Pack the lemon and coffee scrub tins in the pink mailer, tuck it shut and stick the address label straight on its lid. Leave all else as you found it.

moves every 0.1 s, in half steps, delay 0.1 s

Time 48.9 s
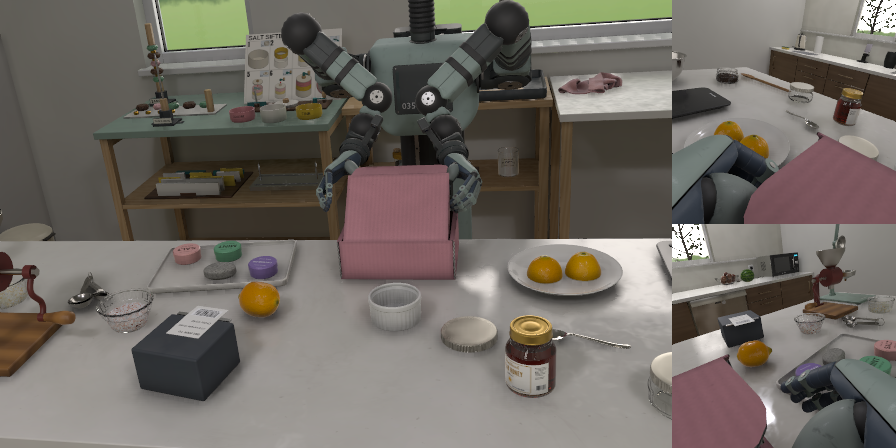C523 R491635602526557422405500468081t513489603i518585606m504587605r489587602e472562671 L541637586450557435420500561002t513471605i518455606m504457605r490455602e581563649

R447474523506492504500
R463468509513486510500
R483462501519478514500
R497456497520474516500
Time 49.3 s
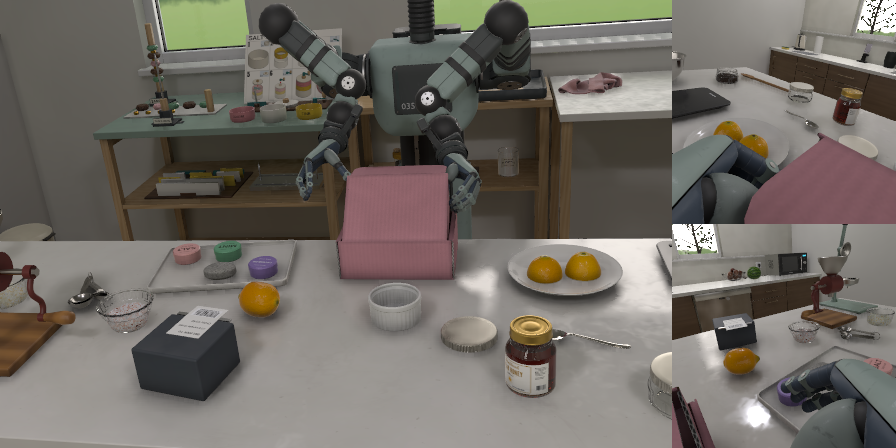C523 R481629606529564428408498461081t513491604i518585606m504587605r489587602e460556681 L541637586450557435420500561002t513471605i518455606m504457605r490455602e581563649

R500456496520472516500
R502456495521472515500
R504456494521474515500
R506460493520474516500
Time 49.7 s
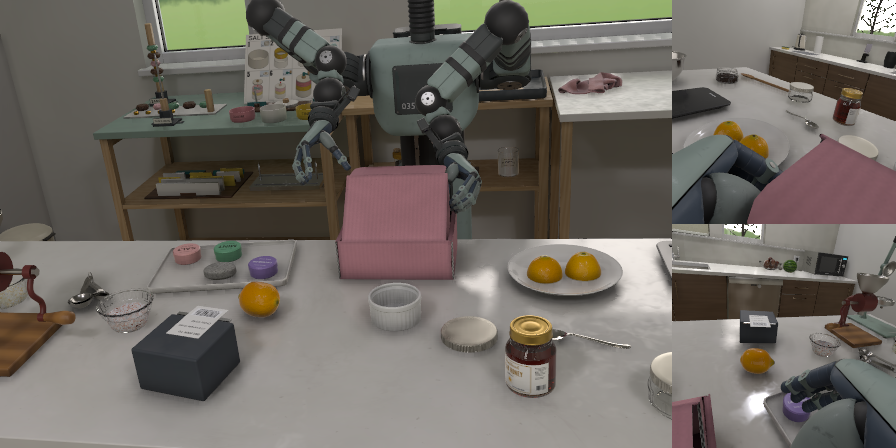C523 R481621605534577446418496443081t513491604i518585606m504587605r489587602e452552691 L541637586450557435420500561002t513471605i518455606m504457605r490455602e581563649

R509466492520474516500
R515470489520472516500
R521474487520472516500
R526480485521474515500
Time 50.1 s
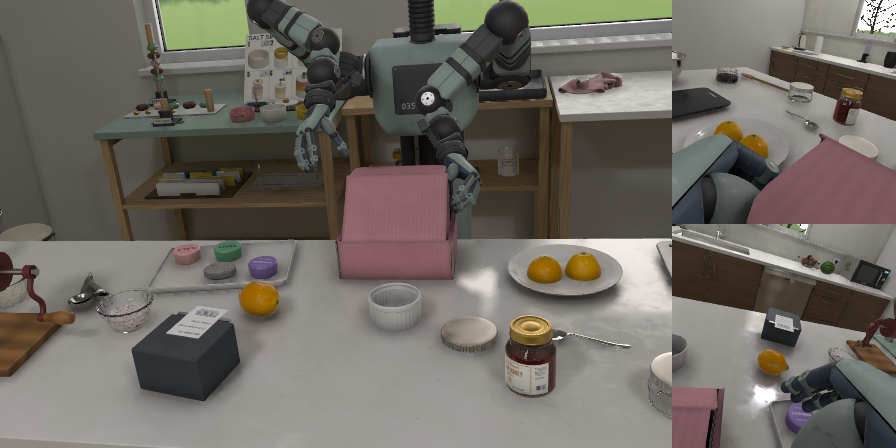C523 R484614604534587465432497427081t513491604i518585605m504587605r489587602e452549694 L541637586450557435420500561002t513471605i518455606m504457605r490455602e581563649

R533486481521474515500
R539492479520474516500
R543498478519474514500
R546500476519474514500
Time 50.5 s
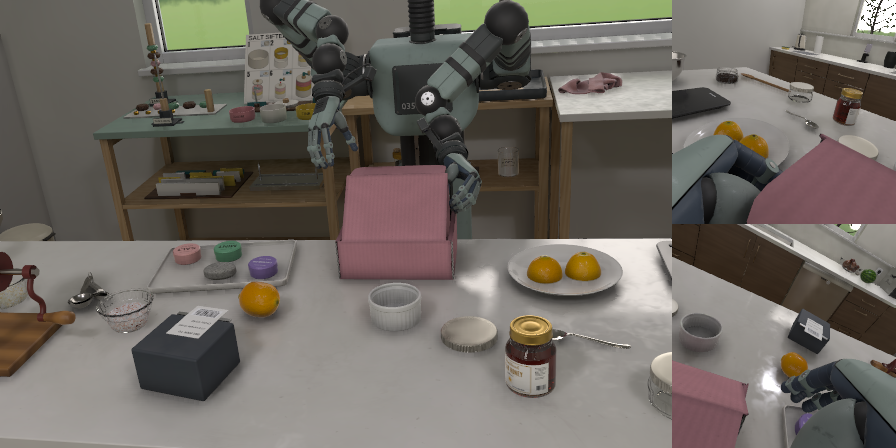C523 R491612600528595485447502415081t513491604i518585605m504587605r489587602e461547690 L541637586450557435420500561002t513471605i518456606m504457605r490455602e581563649

R545502474520474516500
R546502476520474516500
R546502476520474516500
R546502476520474516500
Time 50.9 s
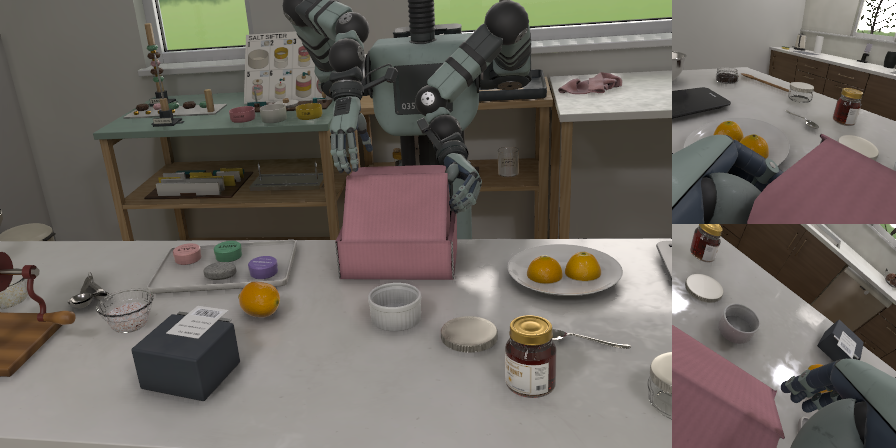C523 R500613595519598504464511407081t513491604i518585605m504587605r489587602e474548682 L541637586450557435420500561002t513471605i518456606m504457605r490455602e581563650

R544506477519476514500
R540512481518478512500
R533520486513482510500
R519532494507488506500
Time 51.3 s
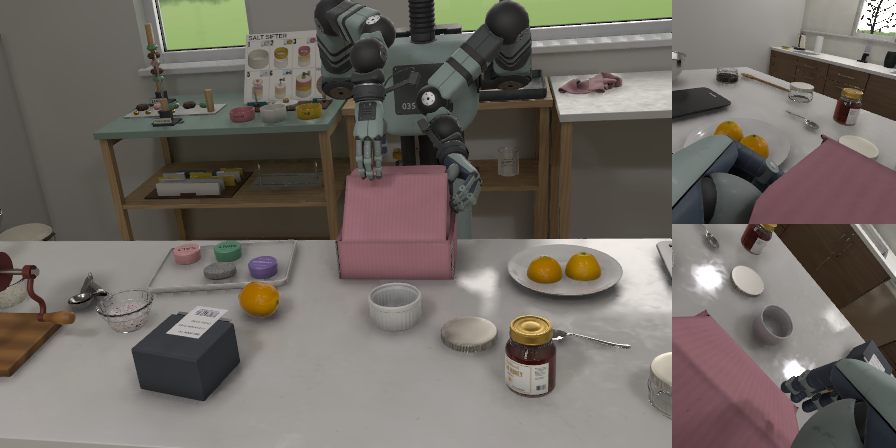C523 R509615590507598521479522405081t513491604i518585605m504587605r489587602e491554673 L541637586450557435420500561002t513471605i518456606m504457605r490455602e581563650

R506540499
R499546503
R497542503
R499526503
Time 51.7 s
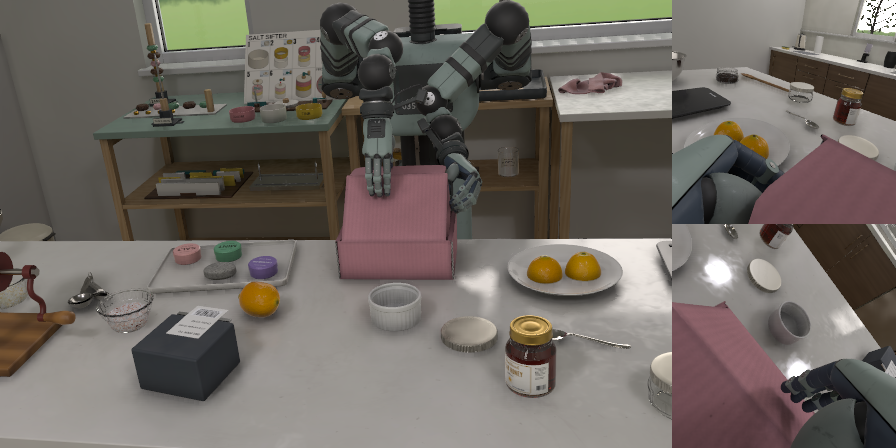C523 R511624589504597523482523404081t513491604i518585605m504587605r489587602e494558670 L541637586450557435420500561002t513471605i518456606m504457605r490455602e581563650

R499508503
Rt499501500
Ri500502499
Lt502496499
hold
L499498503t501498499i499503499
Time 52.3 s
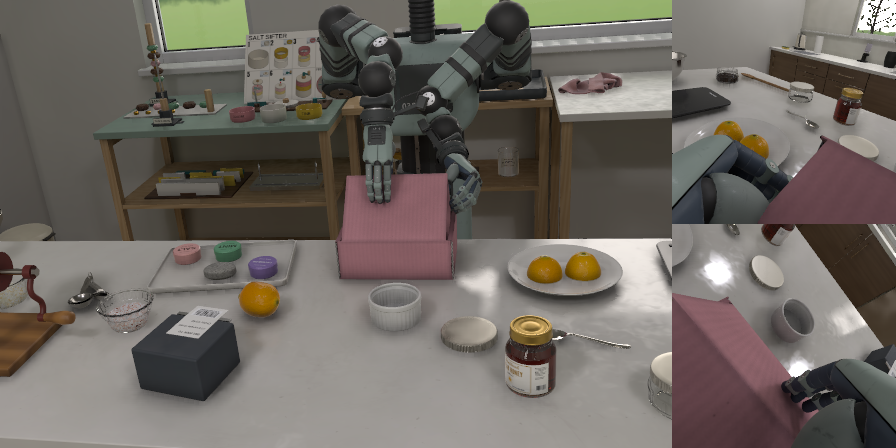C523 R511626589504597522482523404081t512491603i518586605m504587605r489587602e493559670 L541638586450557435420500561003t513471605i518455606m504457605r490455602e581563649

Rt500501500i500503499 Lt499500500i500499500
Rt500502500 Lt499501500m500499500r500499500
hold
Ri500503499 Lt500501500i500499500m500498500r500498500
Lt500502500m500498500r500498500
Rt500502500i500502499 Lt500505500i500495499m500494500r500494500
Rt501504500i500499500 Lt500509500i500489499m500490500r500491500
Lt500508499i500491499r500492500
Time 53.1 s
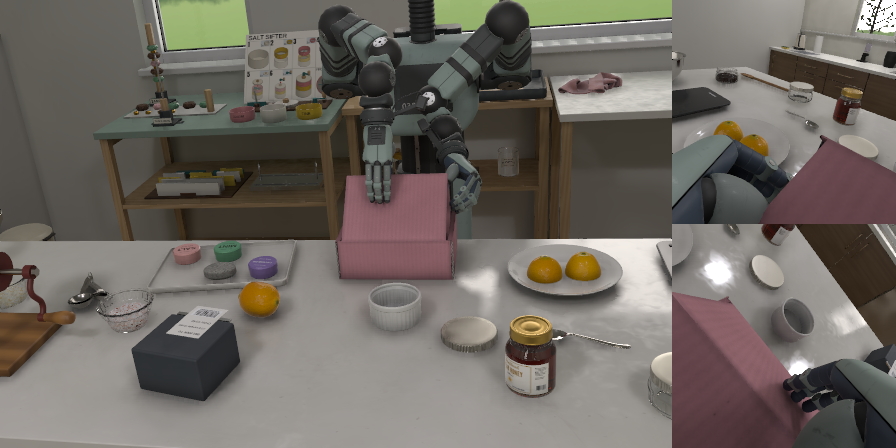C523 R511626589504597523482523404081t513492603i518588604m504587605r489587602e493559670 L541637586450557435421500561008t513474605i518453606m504454605r490452602e581563650

Rt501503501 Lt500507499
Rt501503501
Lm500499500
L504496516t501501500
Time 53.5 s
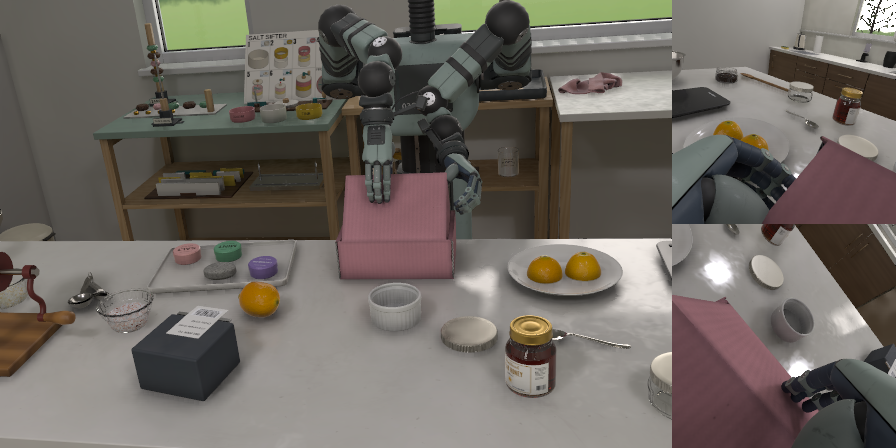C523 R511626589504597523482523404081t512493603i518586605m504587605r489587602e493559670 L541638586450557435421500561024t512482604i518444605m504445605r490444602e582563649

Rt501503501i500502499 L513494540
L527492549t501499501i499500501e495472519
Ri500503499 L546492541t500498501e509466520
Rt501502500 L559486525499502498500t500496500
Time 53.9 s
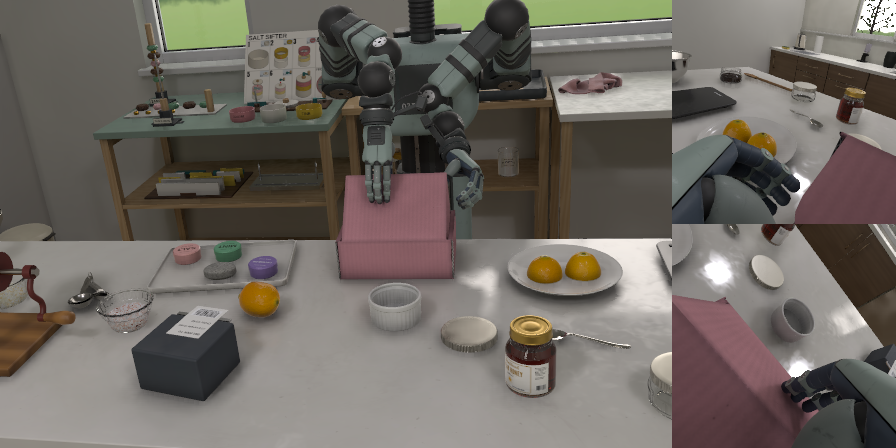C523 R511626589504597523482523404080t513494604i518585605m504587605r489587602e493559670 L544637592450557435421500561026t513483604i518444605m504445605r490444602e581560652

L561480511499506494500t500496500
Rt501501500i500502499 L547480504500514489500t500496500
L527482502499522483500
L512484503500528478500
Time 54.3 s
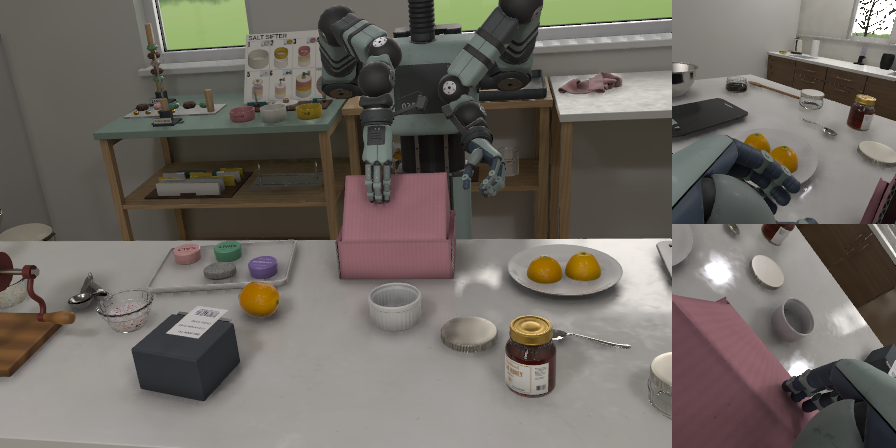C523 R511626589504597523482523404080t513495604i517587605m504588605r489587602e493559670 L556633595449559438424503565021t513478604i517444606m504445605r490444602e592554655

Rm500499500 L506486504501530476500
Ri501503498 L504484505501530476500
Ri501503498 L505482507501528476500
Ri501503498 L505482507501528476500
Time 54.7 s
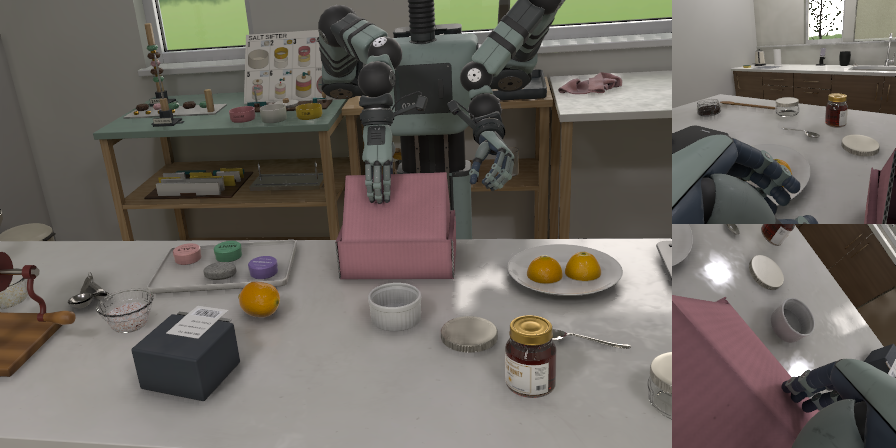C523 R511626589504597522482523404079t513495604i517586605m503587605r489587602e493559670 L558631596448568449441514579020t513477604i517444606m504445605r490444602e605550658

Ri500504498 L505484507501530476500
Ri500504497 L505484507501530476500
Ri500505497 L503482507501530476500
Ri501505497 L501482506501530476500e552508515
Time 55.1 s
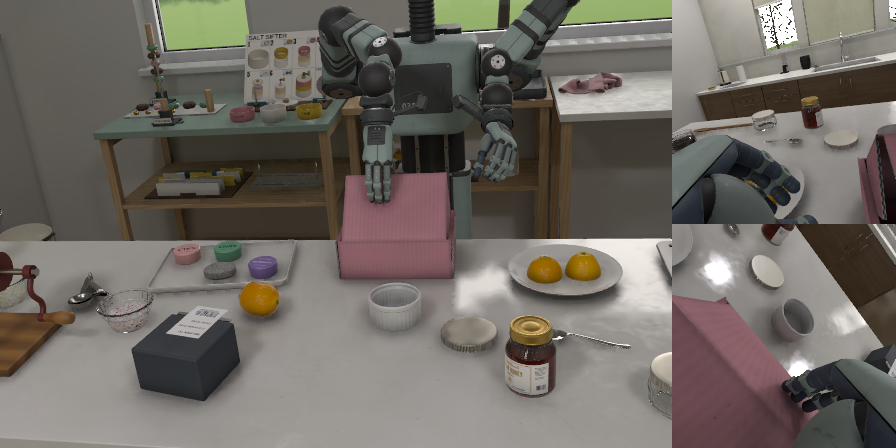C523 R511626589504597523482523404080t513495604i518587605m503587605r489587602e493559670 L559628597451578461462521590020t513477604i517444606m504445605r490444602e616549663

Ri500502499 L501482506499530477500e550514511
Ri500499500 L503482507499530477500e540508513
L503482507501530476500
L503482507501530476500
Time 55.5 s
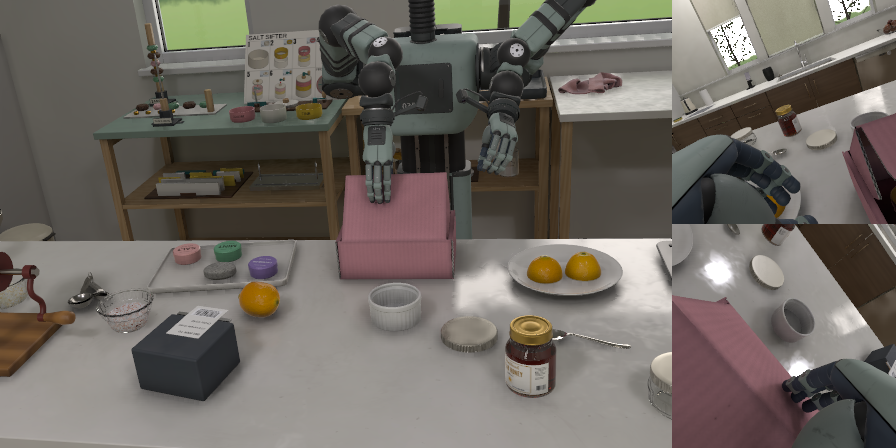C523 R511626589504597523482523404079t513495604i518586605m503587605r489587602e493559670 L560625599457586472487525596020t513477604i517444606m504445605r490444602e626550666

L501484508501528476500
Ri500502499 L501484508501528476500
L501484506501530478500
L501484506501530478500
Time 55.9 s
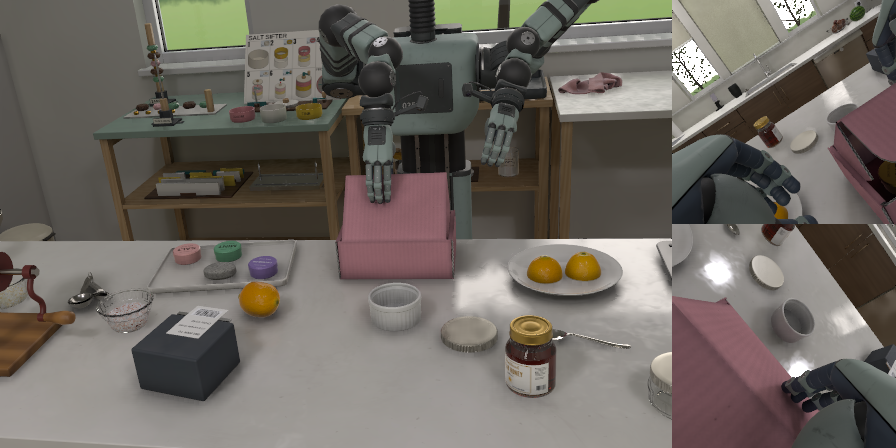C523 R511626589504597522482523404079t513495604i518586605m503587605r489587602e493559670 L561622600467593481512524596020t513477604i517444606m504445605r490444602e630549670

Ri500503499 L499484509501528476500
L499484509501528476500
L499484509501530478500
Rt500501500 L499484509500530478500
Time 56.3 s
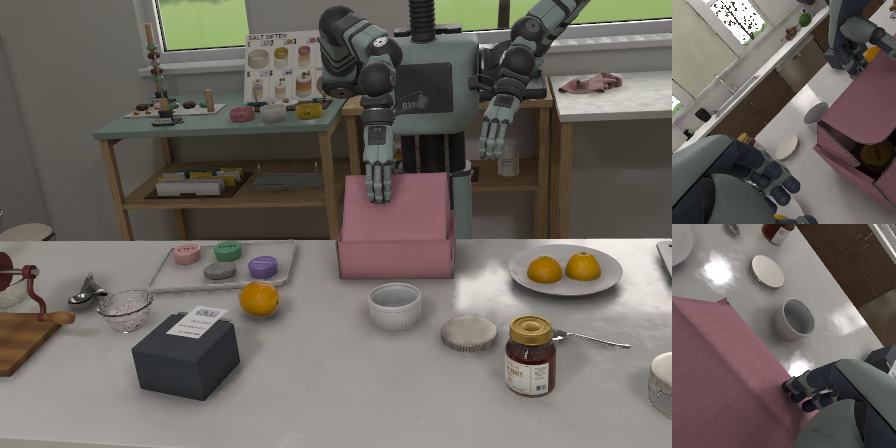C523 R511626589504597523482523404079t513495604i517587605m503587605r489587602e493559670 L562619601480597488537519591020t513477604i517444606m504445605r490444602e629547672

L499484509499528477500
Ri500501499 L499488507501522482500
Ri501500500 L498494505501510491500
hold
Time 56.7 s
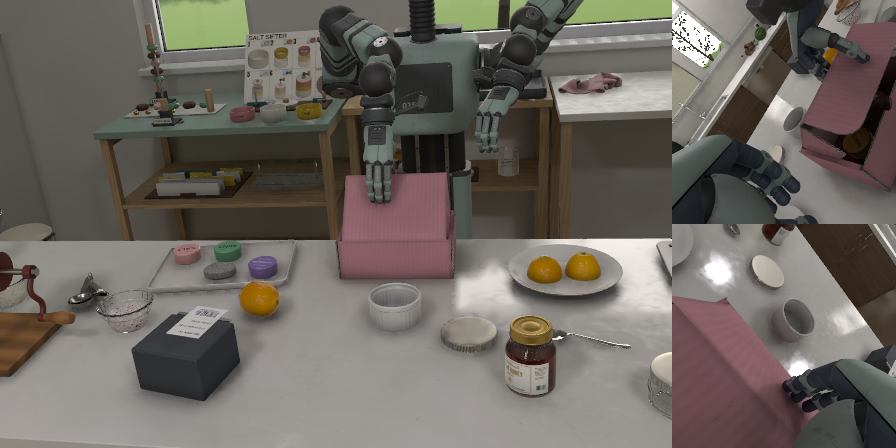C523 R511626589504597523482523404079t513495604i517587605m503587605r489587602e493559670 L563616602493599491557511581020t513477604i517444606m504445605r490444602e627544674

Ri500501500 L499498503500500500500
hold
Rt500502501m500500501
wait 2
Rt500501500m500499500 L496500502
hold
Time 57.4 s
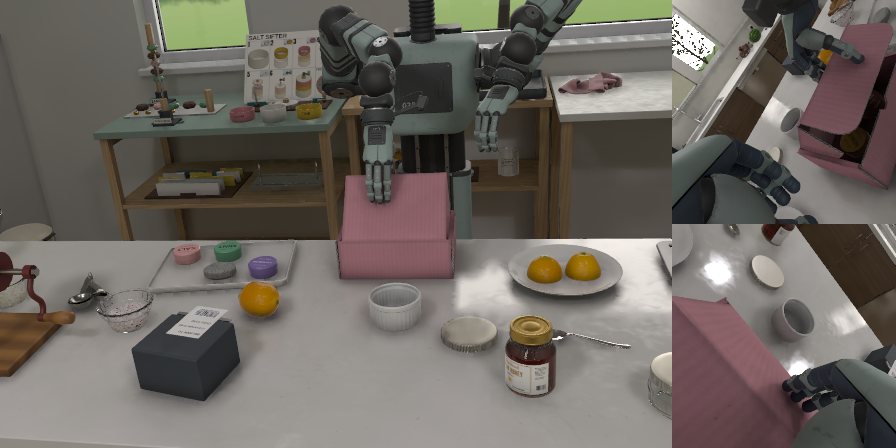C523 R511626589504597523482523404080t513495604i518587605m503588606r489587602e493559670 L563616603494599491558511581020t513477604i517444606m504445605r490444602e627544674

L497500503
L497500503
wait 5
Rm500499499
hold
hold
hold
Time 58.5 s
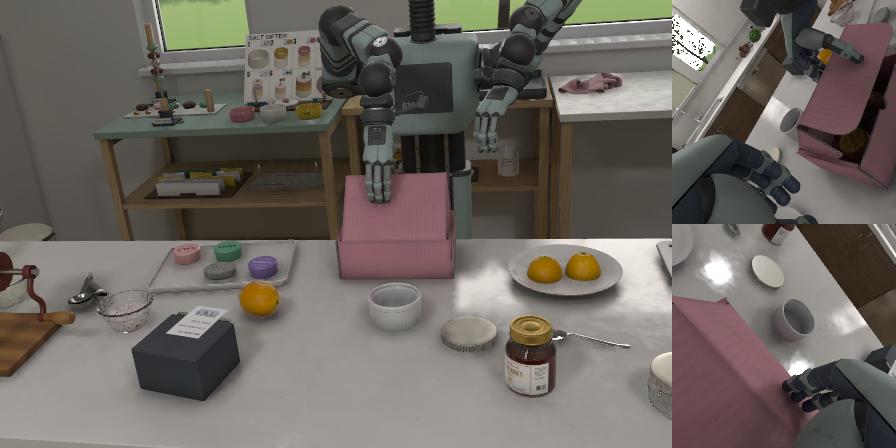C523 R511626589504597523482523404080t513495604i518587605m504587605r489587602e493559670 L562616602494599491558511581020t513477604i517444606m504445605r490444602e627544674

hold
Rm499499501
hold
hold
hold
Rm500499500
hold
hold
Rm501500500
hold
hold
hold
Rm500499501
hold
hold
Rt501501500
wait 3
L499498503
Rm500500499
hold
hold
Rt500502501
hold
R499500503
Rt500501500m500499501
Rm500500501
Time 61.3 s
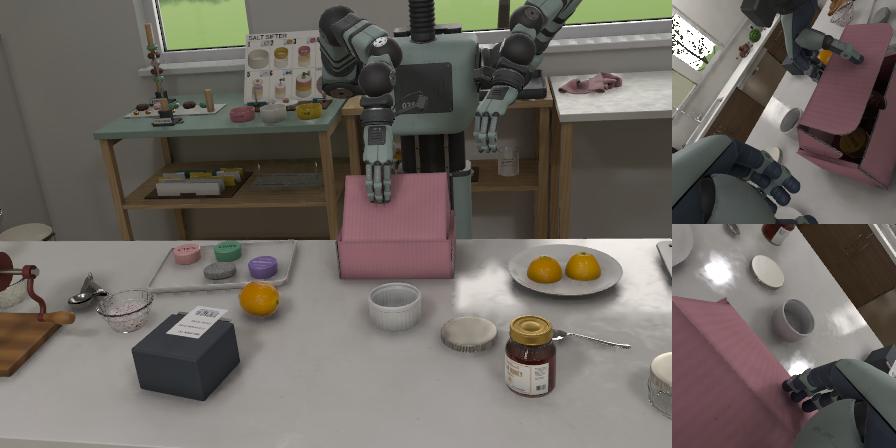C523 R511626589504597523482523404079t513495604i518587605m504587605r489587602e493559669 L562616602494599491558511581020t513477604i517444606m504445605r490444602e627544674

hold
R498506505492500501500
R498510505482500503500
R499512507476500504500
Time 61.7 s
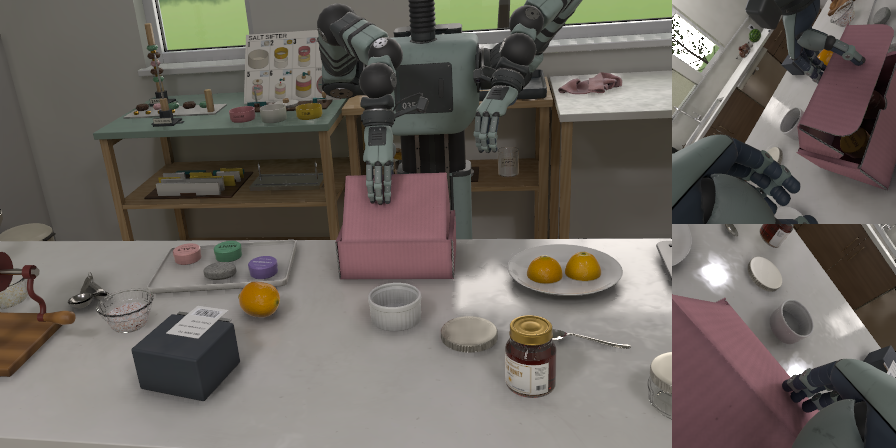C523 R511627589504598519482519403079t513495604i518587605m504587606r489587602e492559670 L562616602494599491558511581020t513477604i517444606m504445605r490444602e627544674

R499514507476498504500m500499500e470492506
R501514506476498504500t500501500e474496505
R501514506476498504500e480498504
R500508504484500503500
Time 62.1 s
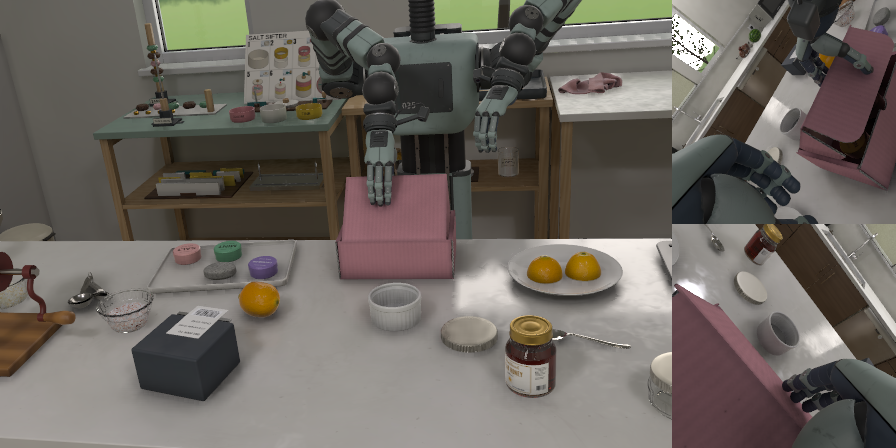C523 R511630589500600501483501401079t513495604i518587605m504587605r489587602e486556672 L562616603494599491558511581020t513477604i517444606m504445605r490444602e627544674

R499504503494500501500
R499500503498500501500
hold
hold
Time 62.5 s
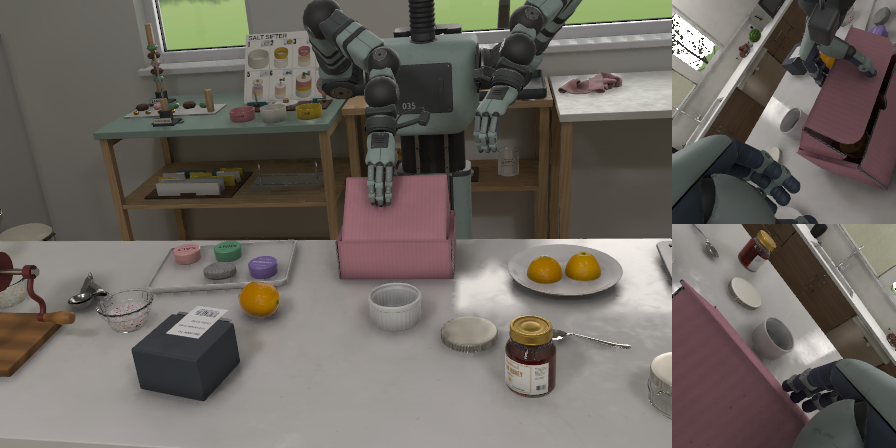C523 R511630590499600496483496402079t513495603i518587605m504587605r489587602e485555673 L562616602494599491558511581020t513477604i517444606m504445605r490444602e627544674

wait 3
Rt501502501
Rt506510503
Rt508516501
hold
R498500501t504510499
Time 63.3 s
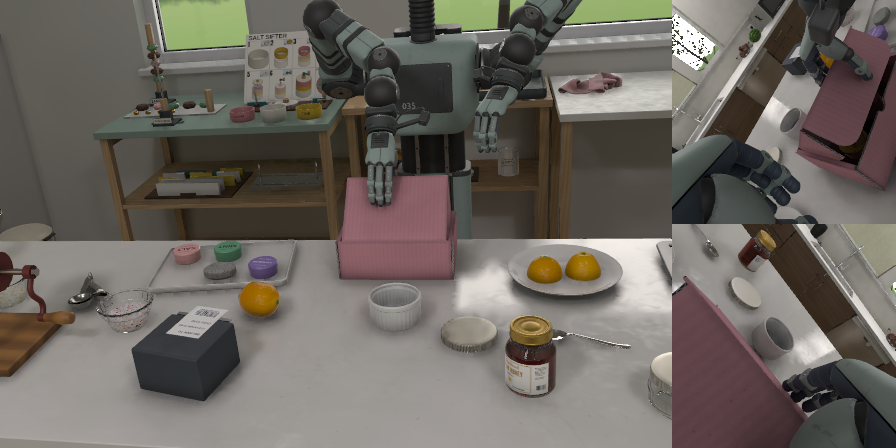C523 R511630590499600496483496402072t518503605i518588605m504588605r489587602e485555673 L562616603494599491558511581020t513477604i517444606m504445605r490444602e627544674

Rt500504499m500497500
Rt498501500i500499500
hold
Rt498501500m500498500
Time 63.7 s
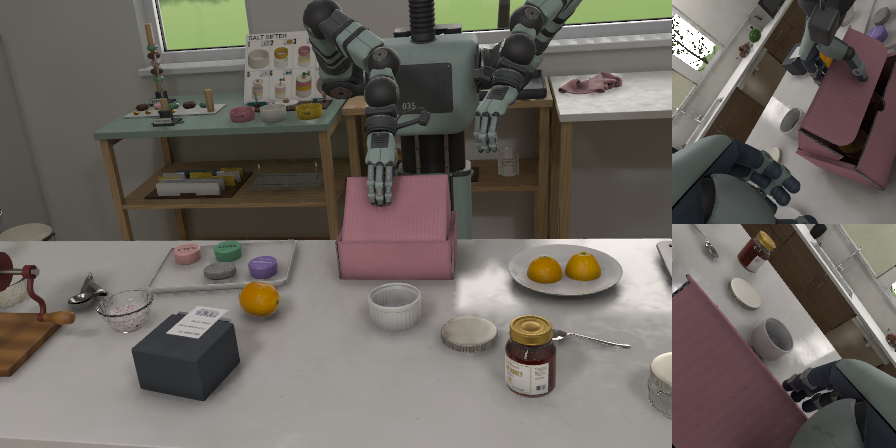C523 R511630589499600495483495402069t518505605i518587605m504587605r489587602e485555673 L562616602494599491558511581020t513477604i517444606m504445605r490444602e627544674

Rm500499500
hold
hold
hold
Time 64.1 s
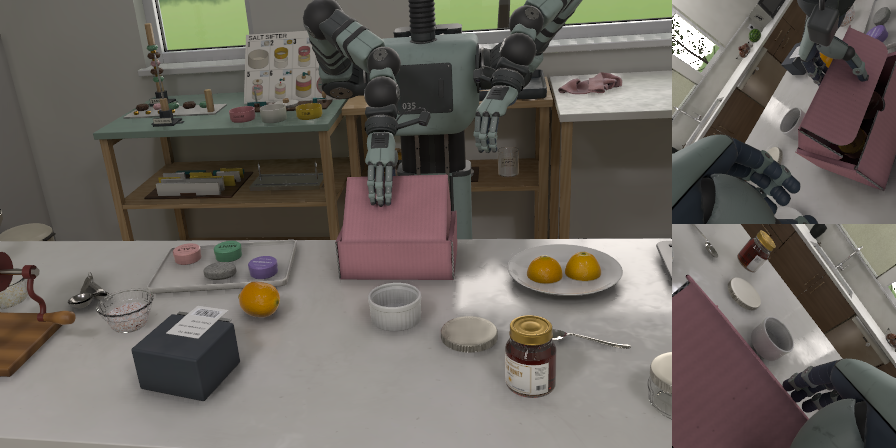C523 R511630589499600496483495402070t518505604i518588604m504587605r489587602e485555673 L562616602494599491558511581020t513477604i517444606m504445605r490444602e627544674

Rt500521500
Rt500524500
Rt500521500m500498500
Rt500510500i500496501m500495501
Rt500505500
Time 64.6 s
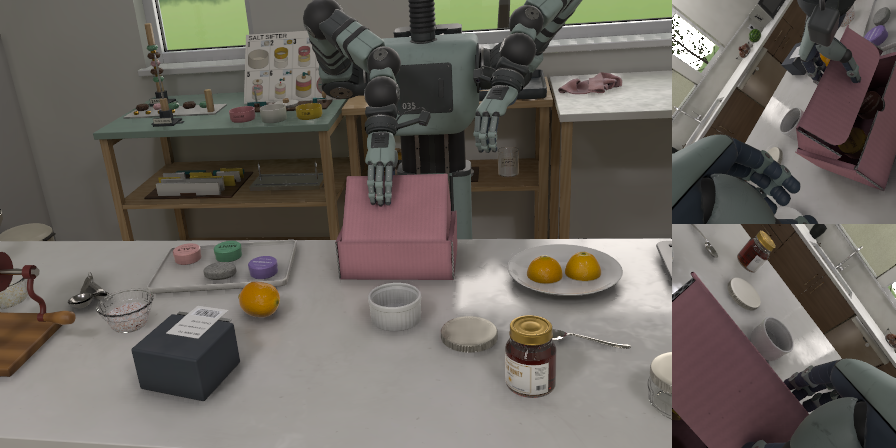C523 R511630590499600495483495402057t518519606i518589604m504589604r489588602e485555673 L562616603494599491558511581020t513477604i517444606m504445605r490444602e627544674

Rt500503500m500495501
Ri500497501m500496501
hold
hold
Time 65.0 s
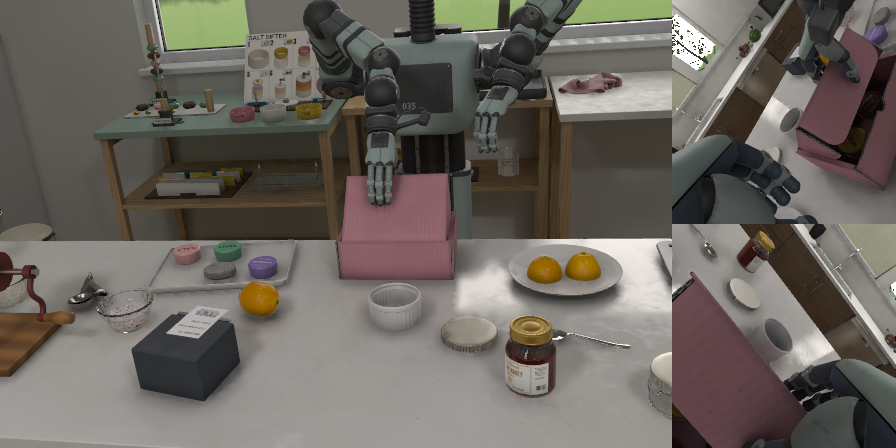C523 R511630589499600495483495402057t518518606i518588604m504588605r489588602e485555673 L562616602494599491558511581020t513477604i517444606m504445605r490444602e627544674

R499510509494500501500
R499518513484500503500
R501526517476500506500
R502532519472500505500
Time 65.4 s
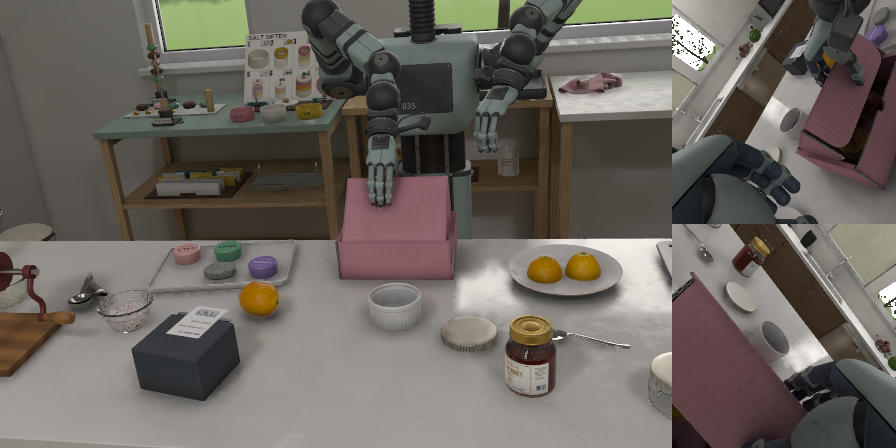C523 R511632590498599487483487402057t518518607i518588604m504588605r489588602e484555673 L562616603494599491558511581020t513477604i517444606m504445605r490444602e627544674

R501536517472500505500
R500532515474500505500
R499520509
R500510504496500502500
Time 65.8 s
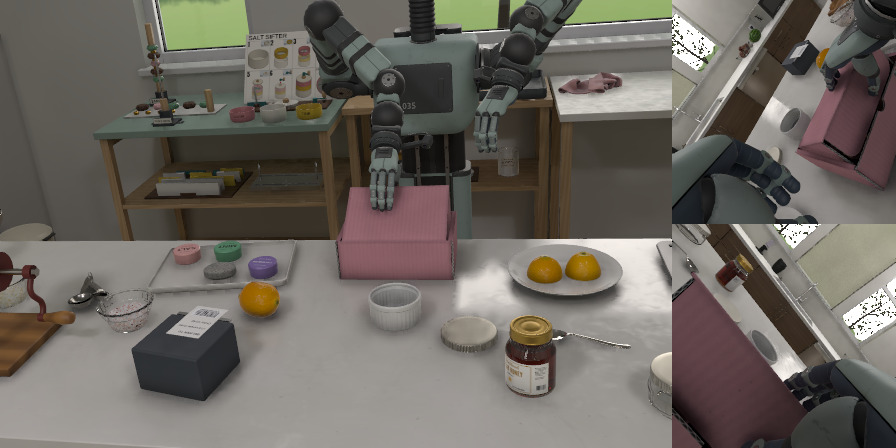C523 R512638593494594467484467407057t518518607i518588604m504588605r489588602e485556672 L562616603494599491558511581020t513477604i517444606m504445605r490444602e627544674

R499504503500500500500
hold
Rt500503500i500498501m500497501
R497498503512502497500t500501500i500499500m500499500
R497492503522504495500t500499500i500501500m500501500
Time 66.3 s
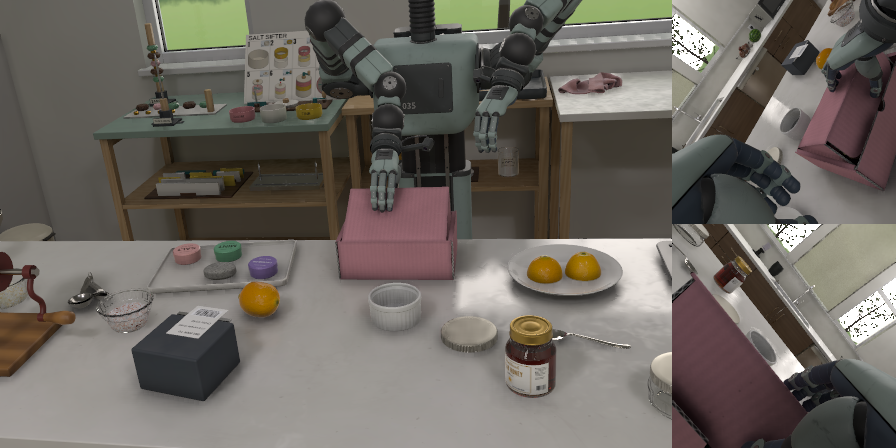C523 R512638593494594467484466407057t518518607i518588604m504588605r489588602e486556672 L562616603494599491558511581020t513477604i517444606m504445605r490444602e627544674

R496490502530504494500r500501500
R496492502532502493500r500502500
R497498503529500492500t500501500i499500500m500500501
R498504505525500493500t500498499i500502499
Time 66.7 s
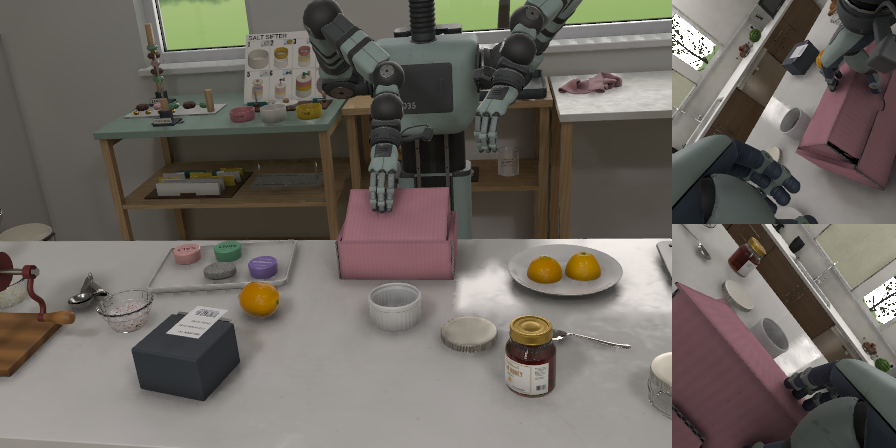C523 R512637593497599485481484403062t518516607i518590604m504591604r489589602e485555673 L562616603494599491558511581020t513477604i517444606m504445605r490444602e627544674

R499510507518500497500t499494499m499499501
R499516507513500499500t497490498i500501500m499498501
R499520507508500499500t496486498i500499500
R499520507t497483499m499496501
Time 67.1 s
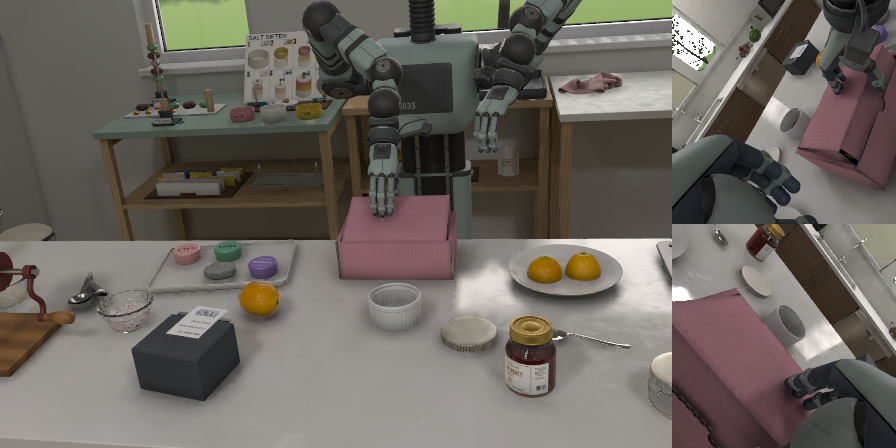C523 R512638594500600498481498402067t517511606i518590604m504592605r489590602e485556672 L562616602494599491558511581020t513477604i517444606m504445605r490444602e627544674

R499520507t498483498
R496518506t499488498m499495501
R498516505
R498516505m499495501
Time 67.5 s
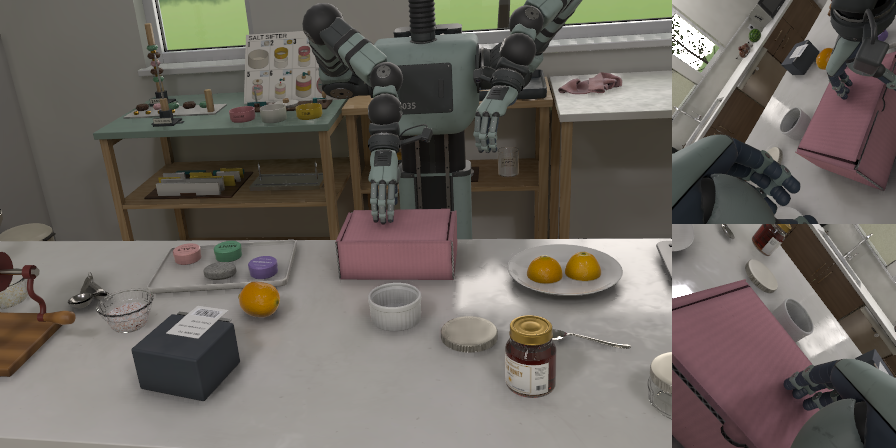C523 R512641595500600499481499402081t513492604i518589604m504592605r489590602e484558671 L562616602494599491558511581020t513477604i517444606m504445605r490444602e627544674

Rm499494501
hold
hold
Rm499493501
hold
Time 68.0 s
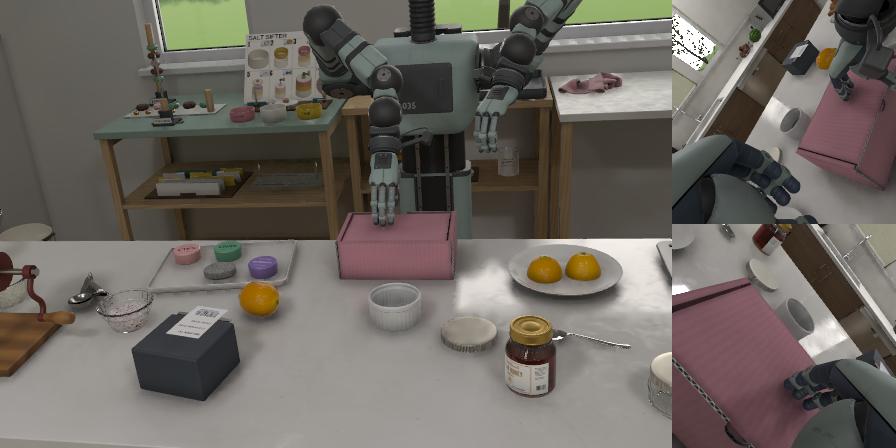C523 R512642595500600499481499402081t513489603i518589604m503591604r489590602e485558671 L562616602494599491558511581020t513477604i517444606m504445605r490444602e627544674

hold
Rm500493502
hold
hold
Rm500492502
hold
hold
Rm499491502
hold
hold
hold
Rm500491502
hold
hold
hold
Rm500490501
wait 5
Rm500493501
Rm500494502
hold
hold
Rm499495501
hold
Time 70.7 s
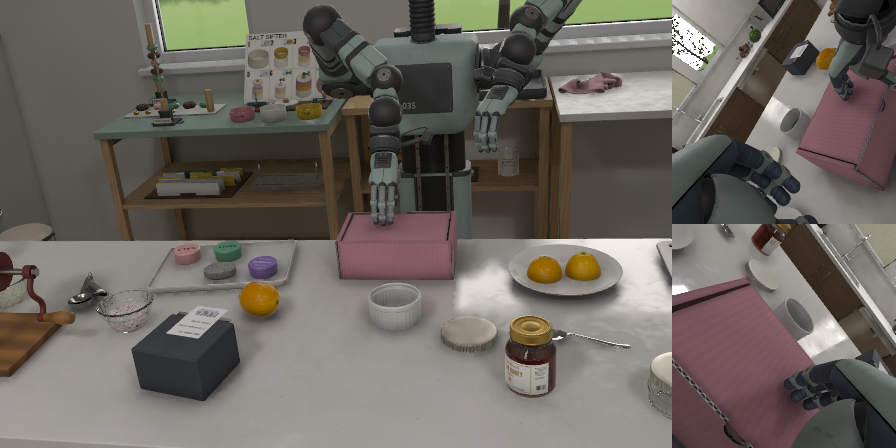C523 R512642595500600498481498402081t513489603i518589604m503588606r489590602e485558671 L562616603494599491558511581020t513477604i517444606m504445605r490444602e627544674

hold
Rm500496501
hold
Rm500497501
hold
hold
Rm500497501
hold
Rm500498501
hold
hold
Rm500498501
hold
Rm500499500
hold
hold
Rm500499501
hold
hold
hold
Rm500499501
hold
hold
Rm500500501
hold
hold
hold
hold
hold
Rm499500501
hold
hold
hold
Rm500501500
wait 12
Rm500501500
hold
hold
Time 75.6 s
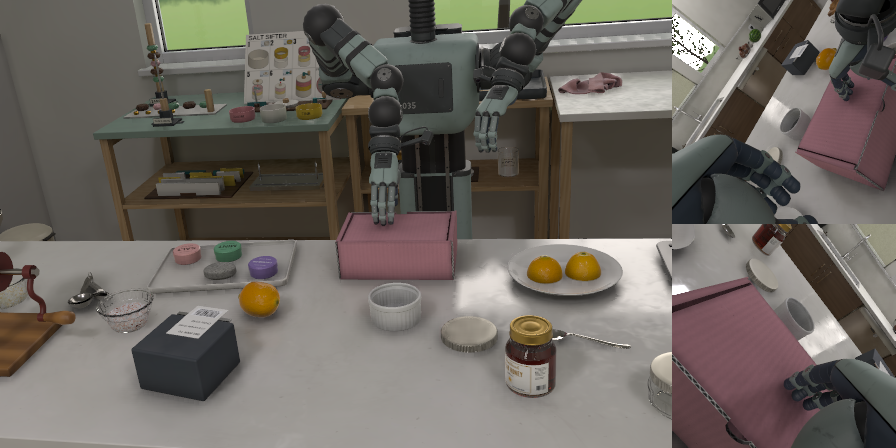C523 R512642595500600499481499402081t513489603i518589604m504590605r489590602e485558671 L562616603494599491558511581020t513477604i517444606m504445605r490444602e627544673

hold
hold
hold
hold
Rm500501501
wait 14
Rm501502500
hold
hold
R497488503
R497454503
R498424501m499500500
R500414504m499499500
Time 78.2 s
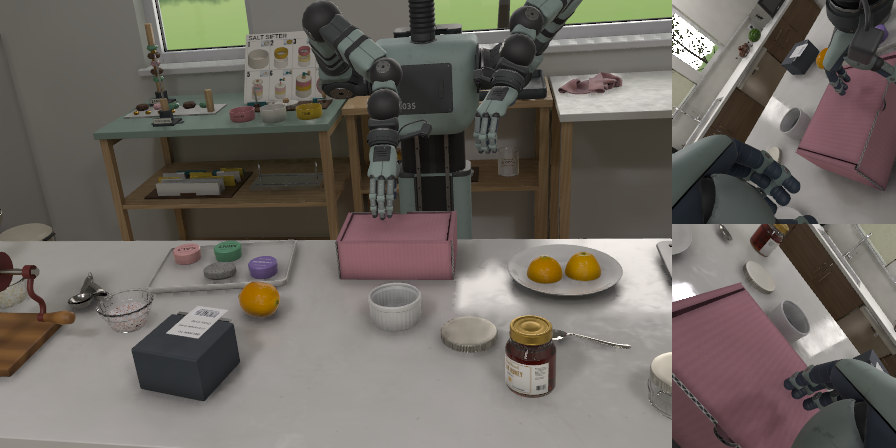C523 R512636595500600500481500402081t513489603i518589604m504591605r489590602e484556672 L562616602494599492558510581020t513477604i517444606m504445605r490444602e627545673

R501436506m499498500
R500472504
R498496501
hold
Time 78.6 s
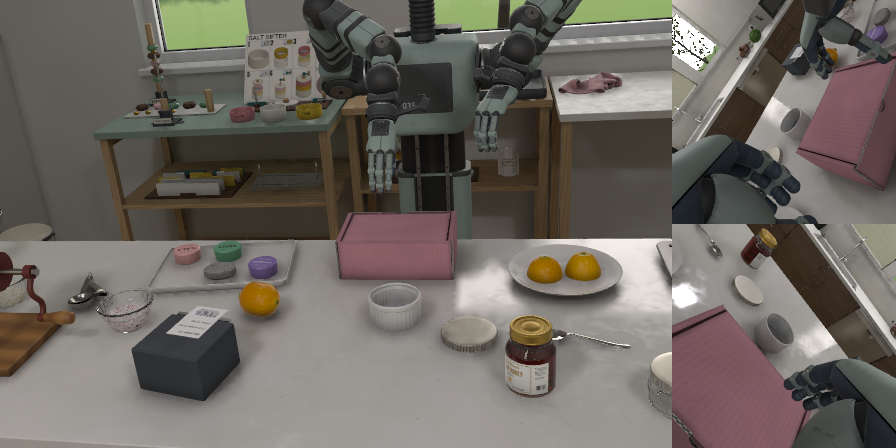C523 R512626596500600500481500402081t513489603i518589604m503590605r489590602e485551676 L562616603494599491558511581020t513477604i517444606m504445605r490444602e627544674

hold
hold
hold
R497498503
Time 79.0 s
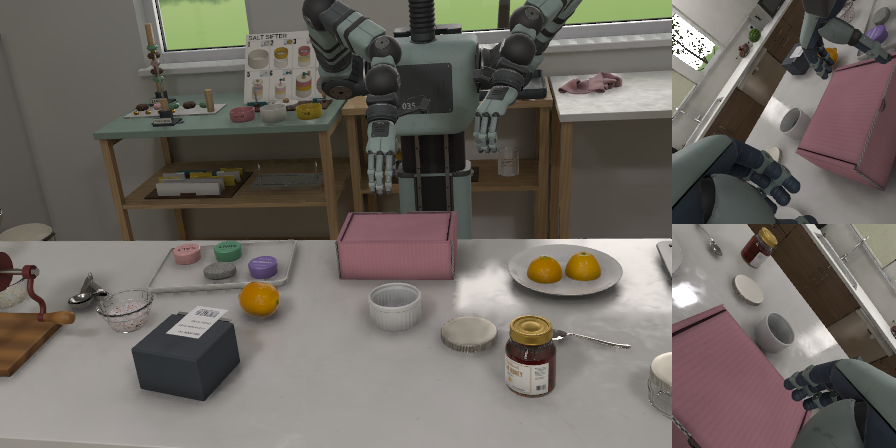C523 R512626595500600500481500402081t513489603i518589604m503590605r489590602e485551676 L562616602494599491558511581020t513477604i517444606m504445605r490444602e627544674

hold
hold
hold
hold
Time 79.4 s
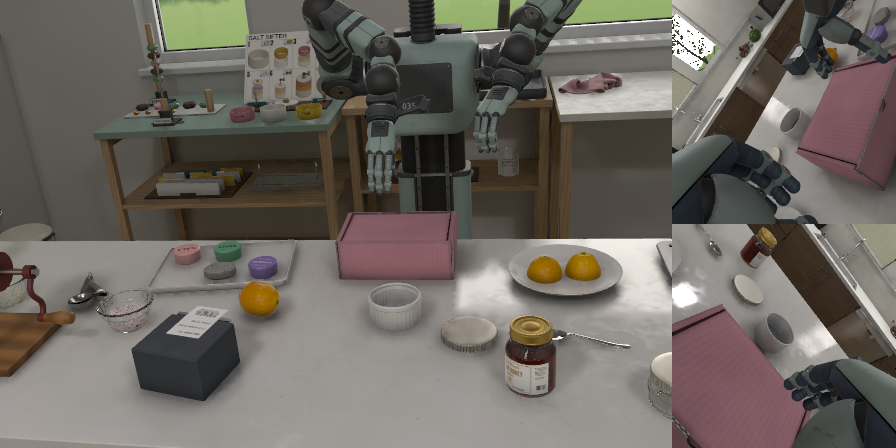C523 R512626595500600500481500402081t513489603i518589604m503590605r489590602e485551676 L562616602494599491558511581020t513477604i517444606m504445605r490444602e627544674

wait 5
Ri499500500m500492500r500497500
Ri498500500m500471494r500480499
Ri496500500m501454476r501452484
Ri496500500m502459464r502450463
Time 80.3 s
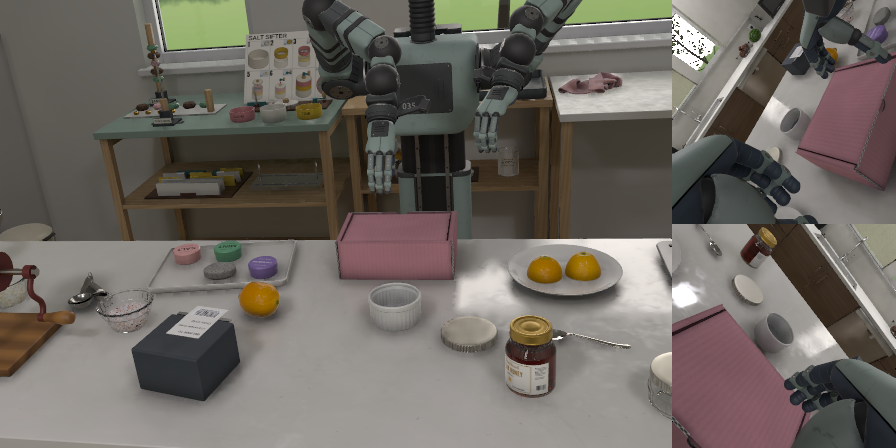C523 R512626595500600500481500402081t513489603i517590604m503578605r489583603e485551676 L562616602494599491558511581020t513477604i517444606m504445605r490444602e627544674

Rm501477468r503468458
Rm500493483
Rm501498494
Rm500500495r500500495
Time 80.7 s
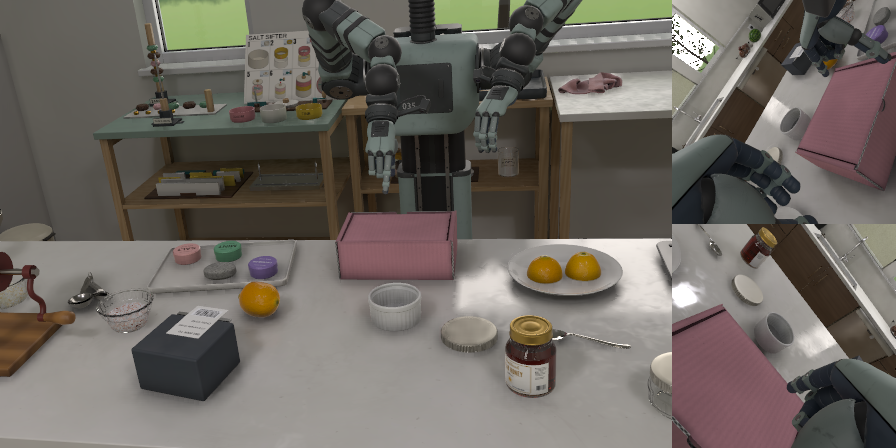C523 R512626595500600500481500402061t513489603i513590604m505537568r491533561e485551676 L562616602494599491558511581020t513477604i517444606m504445605r490444602e627544674

R487498501496500502500t500508502i500497501r500501497
R451492493486504504500t500511502i500494502m500500497 L499494503
R419488482478508505500t500514501i500491501e455502506 L499492503
R404486480475510507500t500512500i500490501e449504509
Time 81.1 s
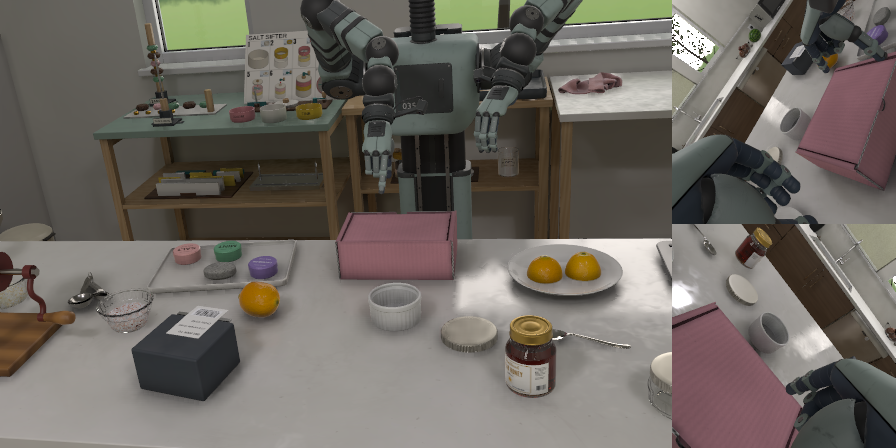C523 R508626594498600496480496402054t513495604i513587605m505537563r492534556e483550677 L563616602494599492558511581020t513477604i517444606m504445605r490444602e627544674

R404488480473510509500t500510500i500490500
R408488478473508509500t499510500i499490500
R408488478473508509500t500510500i500489500
R408488478473508507500t500511500i500489500
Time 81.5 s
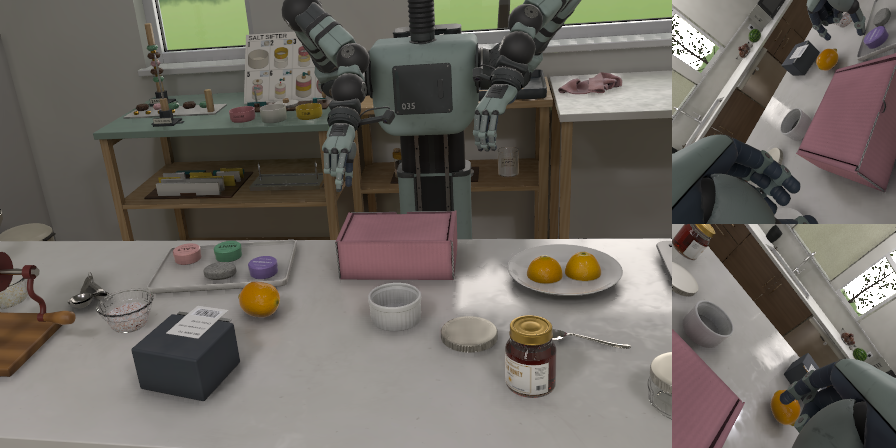C523 R487623588492597477474476406033t513509605i513573606m505537562r492534556e472551680 L562615602494599491558510581020t513477604i517444606m504445605r490444602e627544674

R408488478473510507500i500489500
R406490479475510507500t500501499i500496499r500500499
R407488476475508508500t500498500i500499500
R408488478473508509500t500501500i500497500
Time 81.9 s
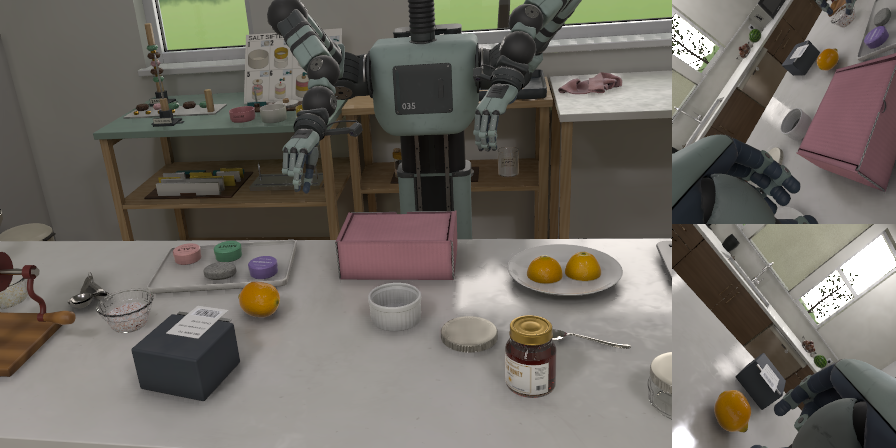C523 R467621582485590460470457415017t513519605i513561605m505536562r492534556e464553681 L562615602494599491558511581020t513477604i517444606m504445605r490444602e627544674

R420490482475508508500t500506499i500493499
R455494491t499500500i500499500
R487496499t500501500i500499500 L501498502
Ri500501500
